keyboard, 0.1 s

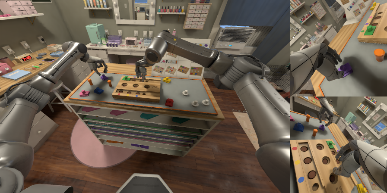R -26 349 526, -3 100 5, -48 -6 87, 31, tips 15 27 134, 25 74 135, 6 74 135, -11 44 71. L -336 399 672, 2 100 3, -64 4 -76, 31, tips 15 -27 134, 26 -74 135, 6 -74 135, -11 -43 72. Camera 1326, 0 70 71, 100 0 0

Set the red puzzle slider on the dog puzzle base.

R> d20 s14 q1
